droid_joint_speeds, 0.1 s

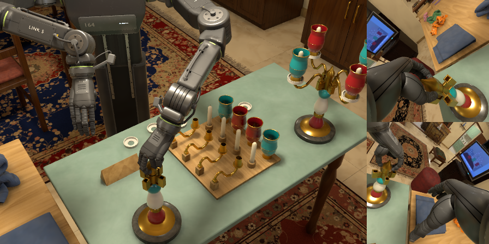R joints 109 22 -109 97 68 -68 83, 576 -26 368, 0 0 -100, 100 0 0, 81, tips 13 -10 103, 18 89 104, 3 90 105, -11 90 102, -24 88 86. L joints 89 29 -101 61 109 -44 -24, 672 129 274, 0 0 -100, -67 74 0, 26, tips 12 -21 105, 20 -60 106, 5 -59 105, -8 -34 50, -18 -34 45. Torso joints 819. Base. Camera 1412 151 1090, -74 6 -67, 9 100 -1

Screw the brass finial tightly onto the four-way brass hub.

[-0.01, 0.00, 0.00, -0.02, 0.00, 0.01, -0.01, 0.00, 0.000, 0.000, 0.000, 0.000, 0.000, 0.000, 0.000, 0.000, 0.000, 0.000, 0.000, 0.000, 0.000, 0.000, 0.000, 0.60, -0.28, -1.01, 0.51, -1.51, 0.12, 3.47, 0.65, 0.000, 0.000, 0.000, 0.002, -0.020, 0.002, 0.000, -0.015, 0.003, 0.000, 0.000, 0.000, 0.000, 0.000, 0.000, 0.000, 0.000, 0.000, 0.00]
